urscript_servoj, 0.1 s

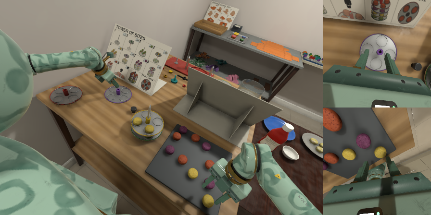R joints 78 88 -75 123 -116 109 35, 333 -380 73, -21 15 -97, -58 -81 0, 49. L joints 86 39 -78 82 88 -75 -136, 669 210 82, 47 -17 -87, -36 -93 -1, 46. Torso joints 275. Base. Camera 98 -188 605, 70 13 -70, 34 -93 16
servoj([1.3609, 1.5276, -1.3090, 2.1406, -2.0160, 1.8944, 0.6136]) # right
rq_move(141) # right
servoj([1.5094, 0.6851, -1.3619, 1.4362, 1.5444, -1.3137, -2.3682]) # left
rq_move(149) # left
set_torso([0.275])
set_base([0.000, 0.000, 0.0000])

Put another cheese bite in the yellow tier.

servoj([1.3318, 1.5525, -1.3269, 2.1223, -2.0125, 1.8509, 0.5919]) # right
set_base([0.000, 0.000, 0.0003])
